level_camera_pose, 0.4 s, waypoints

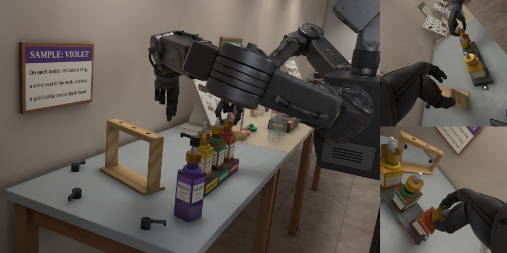R 152 275 1233, 1 100 0, -98 1 21, 30, tips 12 18 104, 21 60 105, 6 62 105, -8 33 51, -18 33 46. L -32 217 993, 0 100 0, -2 0 -100, 46, tips 13 -10 105, 20 -69 106, 5 -69 106, -8 -34 56, -18 -33 50. Base. Camera 1249, 2 24 97, 100 -9 0
R538569558501600500402501521030t500500500i500500500m500500500r500500500l500500500 L492554498500600500498500400046t500500500i500500500m500500500r500500500l500500500 B500500500

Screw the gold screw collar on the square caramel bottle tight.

R538569558501600500462500592014t502518496i498491498m499491498r500500498l500500498 Lt500501500
